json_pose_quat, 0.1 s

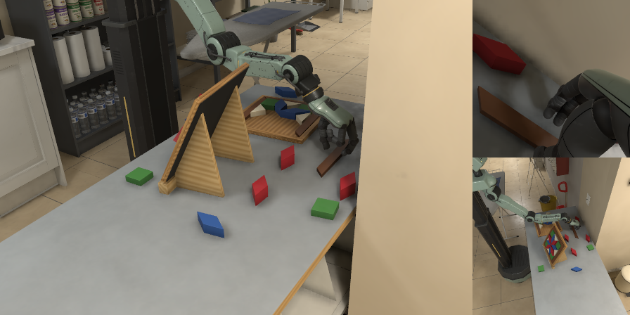R 812 -159 38, 0 0 -100, 100 0 0, 43, tips 20 25 149, 30 88 150, 8 87 150, -13 48 80. Base. Camera 1323 -1398 755, -51 71 -49, 83 56 -5
{"arm": {"position": [0.812, -0.159, 0.038], "rotation": [0.002, 0.708, 0.706, 0.000], "gripper": 0.043, "thumb": [0.020, 0.025, 0.149], "index": [0.030, 0.088, 0.150], "middle": [0.008, 0.087, 0.150], "ring": [-0.013, 0.048, 0.080]}, "base": [0.000, 0.000, 0.000]}

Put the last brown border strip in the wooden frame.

{"arm": {"position": [0.812, -0.160, 0.034], "gripper": 0.044, "middle": [0.008, 0.088, 0.150]}}
